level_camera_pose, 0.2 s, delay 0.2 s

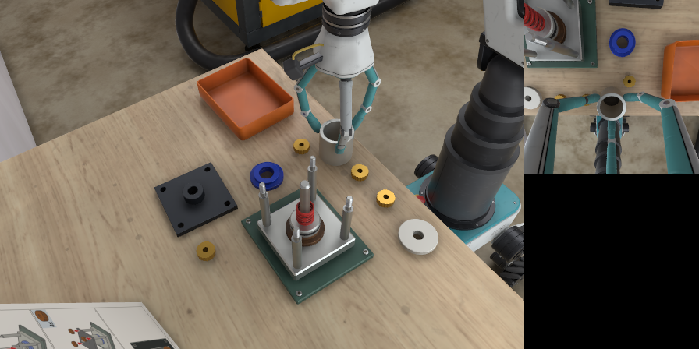R 81 542 500, 0 100 0, -2 0 100, 51, tips 0 -32 199, 27 16 199, -28 16 199. Camera 594, -6 79 61, 100 8 0
R520636375500600500498500600051t500500500i500500500m500500500

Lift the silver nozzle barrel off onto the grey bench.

R520636375500600500498500600058t500497500i503501500m497501500
